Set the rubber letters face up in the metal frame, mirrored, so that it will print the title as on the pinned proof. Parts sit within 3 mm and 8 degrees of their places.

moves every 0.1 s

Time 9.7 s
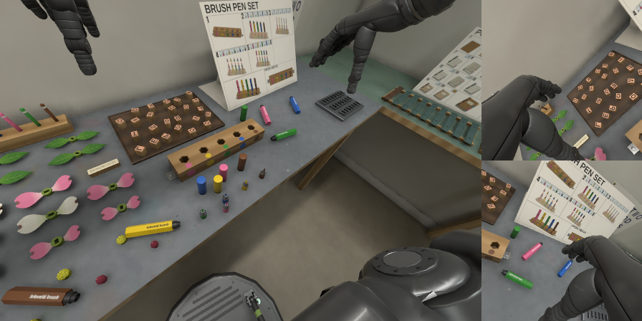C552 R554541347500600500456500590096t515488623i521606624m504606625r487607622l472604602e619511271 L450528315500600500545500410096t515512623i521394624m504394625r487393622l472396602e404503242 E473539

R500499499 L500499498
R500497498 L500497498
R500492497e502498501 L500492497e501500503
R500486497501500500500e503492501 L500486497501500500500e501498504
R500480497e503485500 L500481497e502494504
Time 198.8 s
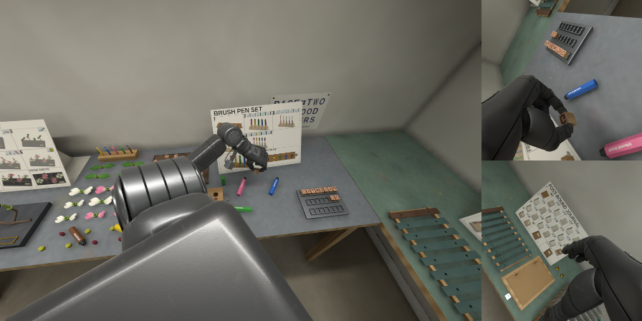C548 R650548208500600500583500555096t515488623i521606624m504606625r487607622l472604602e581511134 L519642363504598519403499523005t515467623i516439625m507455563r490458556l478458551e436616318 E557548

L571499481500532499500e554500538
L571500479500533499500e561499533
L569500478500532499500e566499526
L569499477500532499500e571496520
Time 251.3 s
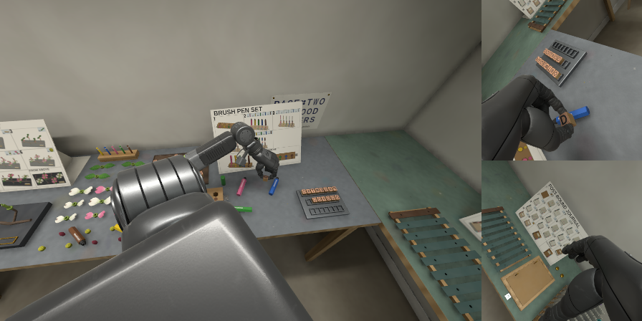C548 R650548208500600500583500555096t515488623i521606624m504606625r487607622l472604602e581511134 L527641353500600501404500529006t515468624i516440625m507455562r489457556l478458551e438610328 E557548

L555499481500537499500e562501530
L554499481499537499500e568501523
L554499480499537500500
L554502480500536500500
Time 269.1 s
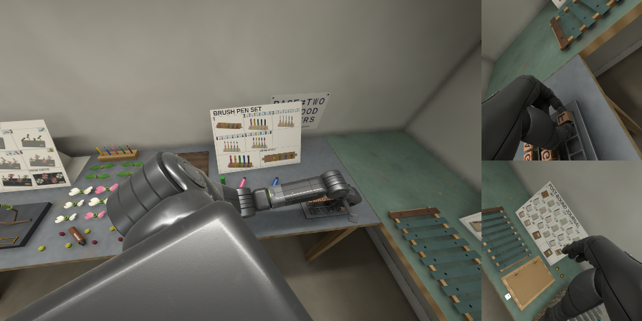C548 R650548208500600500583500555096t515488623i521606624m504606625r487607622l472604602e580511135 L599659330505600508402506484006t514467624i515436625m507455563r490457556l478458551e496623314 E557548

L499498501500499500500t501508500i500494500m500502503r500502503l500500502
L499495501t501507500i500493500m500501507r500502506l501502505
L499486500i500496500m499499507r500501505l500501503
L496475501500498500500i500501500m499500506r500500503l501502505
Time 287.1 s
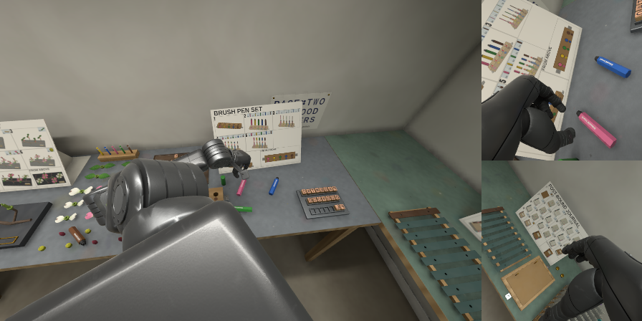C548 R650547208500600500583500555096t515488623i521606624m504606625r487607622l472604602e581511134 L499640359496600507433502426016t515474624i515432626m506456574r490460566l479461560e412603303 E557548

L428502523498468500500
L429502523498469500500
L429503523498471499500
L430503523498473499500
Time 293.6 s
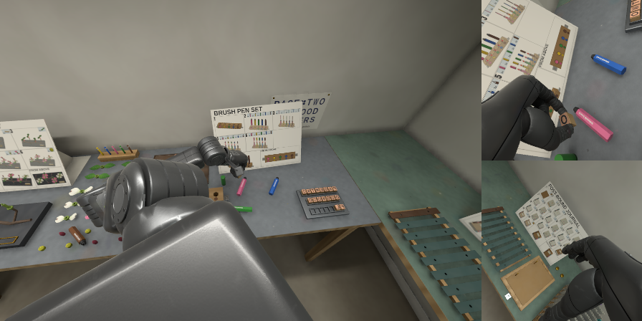C548 R650547208500600500583500555096t515488623i521606624m504606625r487607622l472604602e581511135 L500641357499600500427499432006t515468624i516440625m507455563r490457556l478458550e412602307 E557548

L570499479500537499500
L568499480500538499500
L566499481499538499500e546494556
L564500482499538499500e553501546
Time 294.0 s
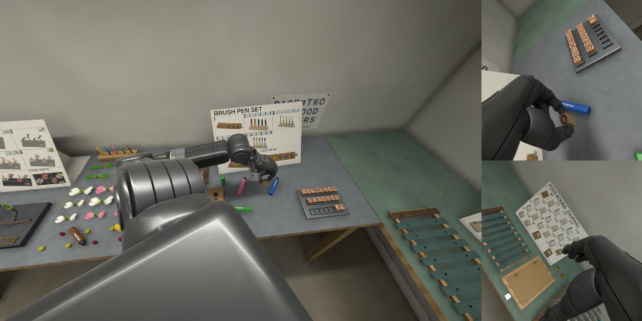C548 R650548208500600500583500555096t515488623i521606624m504606625r487607622l472604602e581511134 L526641349499600501403499476006t515468624i516440625m507455563r490457556l478458550e426598331 E557548

L562500482499537499500e560511533
L561499482500537499500e565516523
L560499482500538499500e570518515
L558499483500538499500
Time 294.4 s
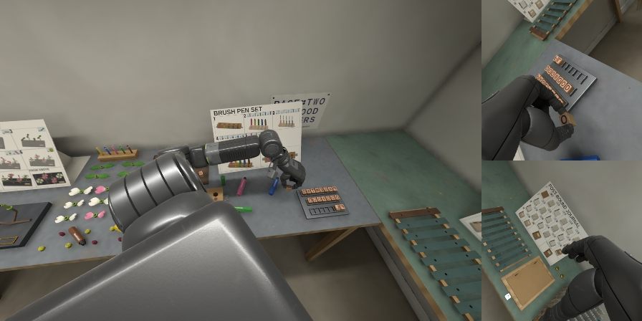C548 R650548208500600500583500555096t515488623i521606624m504606625r487607622l472604602e581511134 L549642342499600501403499525006t515468624i516440625m507455563r490457556l478458550e450603341 E557548

L557499483499538499500
L555499483499538499500
L553499483500538499500
L551502484500538499500
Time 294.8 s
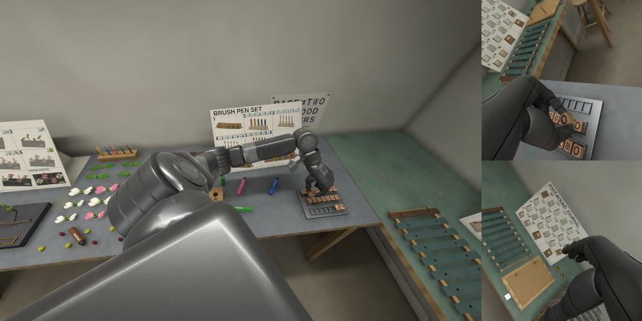C548 R650548208500600500583500555096t515488623i521606624m504606625r487607622l472604602e581511134 L570642335500600501428500569006t515468624i516440625m507455563r490457556l478458550e480605342 E557548

L549506484500538499500
L544513486500537499500
L537519488500535499500
L523521493501527499500
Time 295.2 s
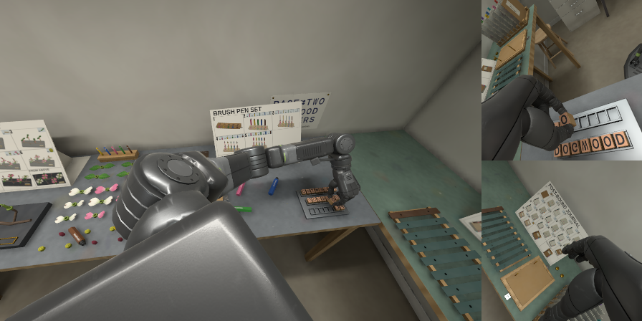C548 R650548208500600500583500555096t515488623i521606624m504606625r487607622l472604602e580511134 L586645330501600500464500593006t515468624i516440625m507455563r490457556l478458550e509599336 E557548

L511520497501520500500
L502513500501511500500
hold
hold
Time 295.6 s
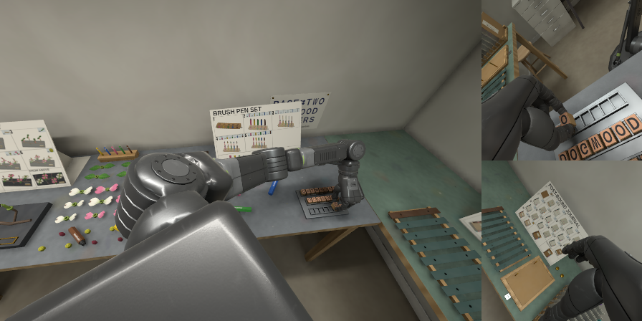C548 R650548208500600500583500555096t515488623i521606624m504606625r487607622l472604602e580511134 L590652329500600500488500599006t515468624i516440625m507455563r490457556l478458550e519595332 E557548

hold
hold
hold
hold
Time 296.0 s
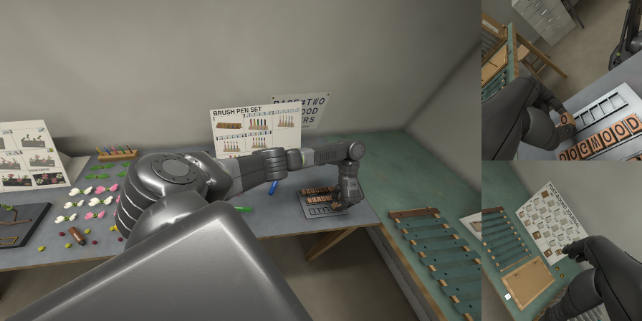C548 R650548208500600500583500555096t515488623i521606624m504606625r487607622l472604602e580511134 L591652329501600500488500599006t515468624i516440625m507455563r490457556l478458550e519595332 E557548

L497499501
hold
hold
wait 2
L498501499
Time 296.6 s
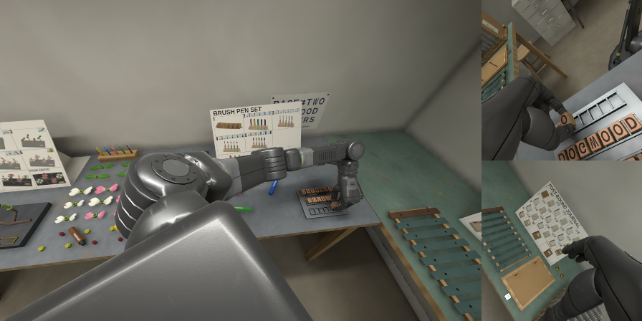C548 R650548208500600500583500555096t515488623i521606624m504606625r487607622l472604602e580511134 L590652329501600500488500599006t515468624i516440625m507455563r490457556l478458550e518596332 E557548

L498504500499500501500
L498508500
L498509500t505467485i506531485
L498506500
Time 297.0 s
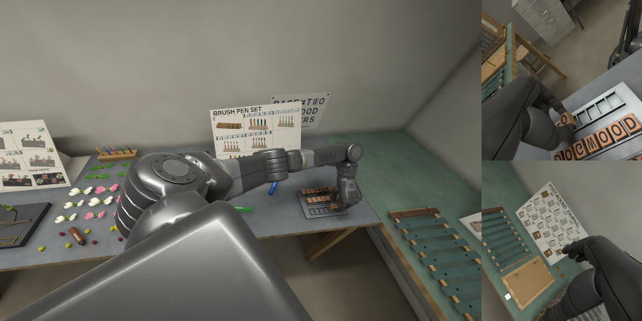C548 R650548208500600500583500555096t515488623i521606624m504606625r487607622l472604602e580511134 L590655329500600499488501599006t515468624i516440625m507455563r490457556l478458550e519596331 E557548

hold
hold
hold
hold
L499501501500501500500
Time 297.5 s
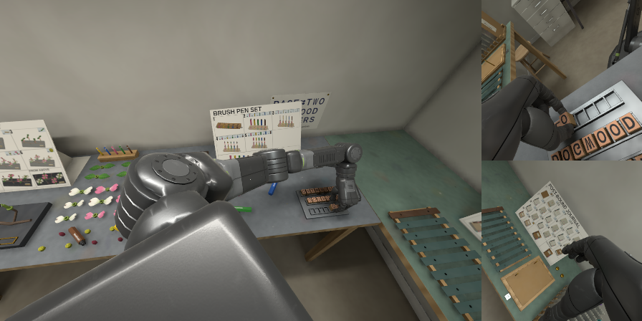C548 R650548208500600500583500555096t515488623i521606624m504606625r487607622l472604602e580511134 L590656329500600500488500599006t516468624i516440625m507455563r490457556l478458550e519596331 E557548

L499502501
L499504500
L499505500
L499506500
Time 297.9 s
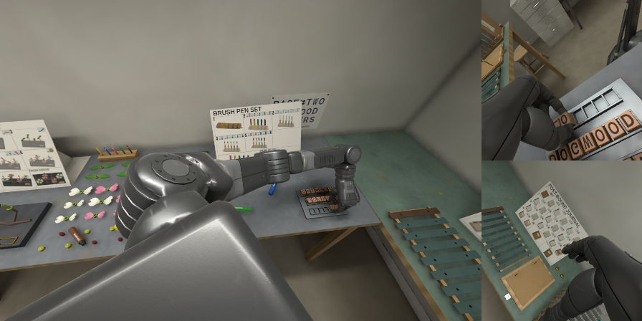C548 R650548208500600500583500555096t515488623i521606624m504606625r487607622l472604602e580511134 L590658329499600499489500599006t516468624i516440625m507455563r490457556l478458550e520596330 E557548

L499505500
hold
hold
L499499500
hold
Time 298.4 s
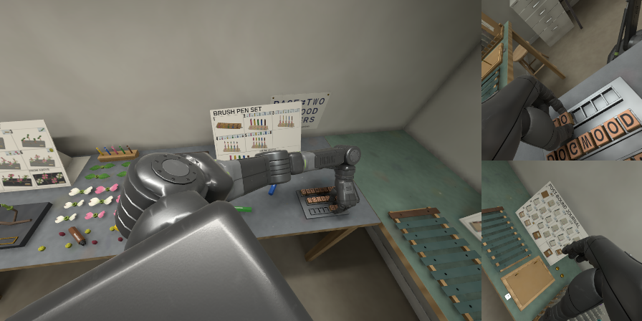C548 R650548208500600500583500555096t515488623i521606624m504606625r487607622l472604602e580511134 L590659329499600499489500599006t516468624i516440625m507455563r490457556l478458550e521596330 E557548

hold
hold
L498500501t504474489i505526488
L499501501500499499500t501490497i501510497
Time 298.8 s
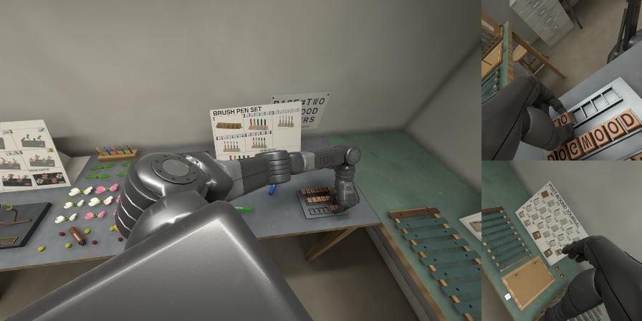C548 R650548208500600500583500555096t515488623i521606624m504606625r487607622l472604602e580511134 L590659329500600499489500599006t516468624i515439625m507455563r490457556l478458550e521596330 E557548

Lt500501500i500499500
L499501500500499500500t500501500i500499500
L498500500t500501500i500499500
L499499500500499500500t500502500i500499500
